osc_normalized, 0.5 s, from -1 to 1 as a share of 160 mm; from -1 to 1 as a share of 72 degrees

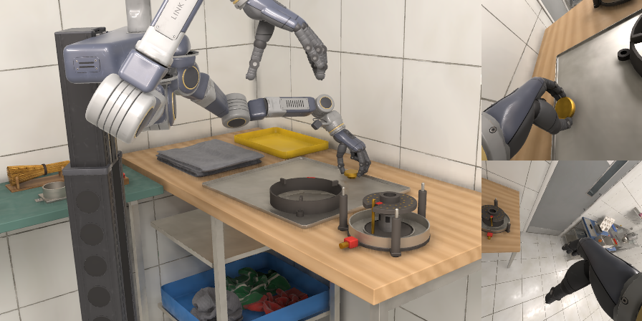R 368 -428 490, 0 0 -100, 100 0 0, 96, tips 15 -12 123, 21 106 124, 4 106 125, -13 107 122, -28 104 102. L 602 451 27, 0 0 -100, -87 49 0, 45, tips 15 -17 124, 24 -77 125, 7 -78 125, -10 -40 60, -21 -40 54. Base. Camera 342 -1493 647, -5 96 -28, 100 4 -4

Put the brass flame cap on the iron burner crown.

[0.001, 0.002, 0.000, 0.000, 0.000, 0.000, -1.00, 0.000, 0.000, 0.000, 0.000, 0.000, 0.000, 0.000, 0.000, 0.000, 0.000, 0.000, 0.000, 0.000, 0.000, 0.000, 0.003, 0.001, 0.315, 0.000, 0.000, 0.000, 0.35, -0.003, 0.018, 0.006, -0.003, -0.017, 0.005, 0.000, -0.021, 0.004, 0.001, -0.008, -0.015, -0.002, -0.005, -0.008, 0.000, 0.000, 0.000]
